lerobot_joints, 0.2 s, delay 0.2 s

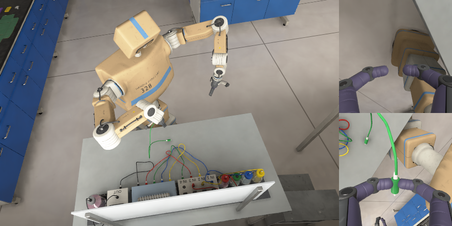R joints 108 37 -93 123 -67 36 17, 247 -137 288, -34 32 -88, -91 12 39, 6, tips 0 -12 129, 0 11 130. L joints 113 39 -126 111 -65 16 -98, 337 295 171, -13 -3 -99, 24 -97 0, 21, tips 0 19 130, 0 -19 131. Torso joints 567. Base. Camera 781 -539 1312, -41 38 -83, 77 64 -9
{"right_j1.pos": 108.4, "right_j2.pos": 37.4, "right_j3.pos": -92.6, "right_j4.pos": 123.5, "right_j5.pos": -67.3, "right_j6.pos": 36.3, "right_j7.pos": 16.6, "right_grip.pos": 5, "right_thumb_x.pos": 0.0, "right_thumb_y.pos": -11.6, "right_thumb_z.pos": 129.1, "right_index_x.pos": 0.0, "right_index_y.pos": 10.9, "right_index_z.pos": 130.1, "left_j1.pos": 113.2, "left_j2.pos": 39.4, "left_j3.pos": -126.3, "left_j4.pos": 111.2, "left_j5.pos": -65.0, "left_j6.pos": 16.3, "left_j7.pos": -98.2, "left_grip.pos": 17, "left_thumb_x.pos": 0.0, "left_thumb_y.pos": 19.4, "left_thumb_z.pos": 130.2, "left_index_x.pos": 0.0, "left_index_y.pos": -18.6, "left_index_z.pos": 130.6, "t1.pos": 566.8, "forward.pos": 0.0, "left.pos": 0.0, "turn_left.pos": 0.0}

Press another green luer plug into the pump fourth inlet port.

{"right_j1.pos": 118.1, "right_j2.pos": 49.3, "right_j3.pos": -82.8, "right_j4.pos": 122.8, "right_j5.pos": -66.4, "right_j6.pos": 51.7, "right_j7.pos": 4.2, "right_grip.pos": 0, "right_thumb_x.pos": 0.0, "right_thumb_y.pos": 5.8, "right_thumb_z.pos": 115.8, "right_index_x.pos": 0.0, "right_index_y.pos": -17.4, "right_index_z.pos": 107.4, "left_j1.pos": 113.2, "left_j2.pos": 39.3, "left_j3.pos": -126.3, "left_j4.pos": 111.1, "left_j5.pos": -64.9, "left_j6.pos": 16.3, "left_j7.pos": -98.2, "left_grip.pos": 17, "left_thumb_x.pos": 0.0, "left_thumb_y.pos": 19.6, "left_thumb_z.pos": 130.3, "left_index_x.pos": 0.0, "left_index_y.pos": -18.9, "left_index_z.pos": 130.8, "t1.pos": 567.1, "forward.pos": 0.1, "left.pos": 0.0, "turn_left.pos": 0.0}
